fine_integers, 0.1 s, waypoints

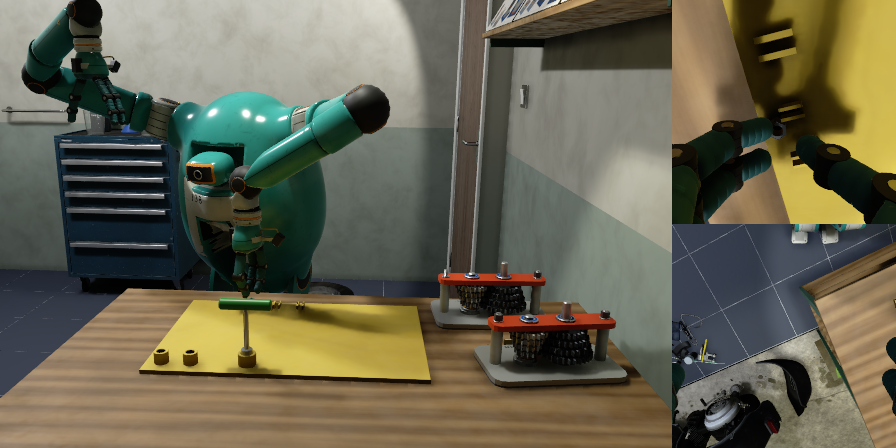R 315 -198 402, 0 0 -100, 0 100 0, 126, tips 0 -75 146, 12 74 147, -12 74 147. L 307 216 47, 1 1 -100, 99 11 1, 15, tips 0 17 146, 12 -15 146, -12 -16 147. Base. Camera 1348 933 507, -87 -42 -24, -44 90 1
31469,-19790,40169,14,31407,17,12610,0,-7489,14558,1151,7363,14674,-1152,7363,14674,30672,21587,4700,20951,23347,242,1488,0,1655,14559,1152,-1533,14637,-1152,-1552,14658,0,0,0

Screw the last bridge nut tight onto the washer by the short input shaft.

31445,-19850,40181,13,31374,14,12610,0,-7487,14560,1152,7360,14675,-1152,7360,14675,30334,21867,3581,20958,23338,244,1545,0,1682,14568,1152,-1505,14607,-1151,-1625,14661,-36,25,7
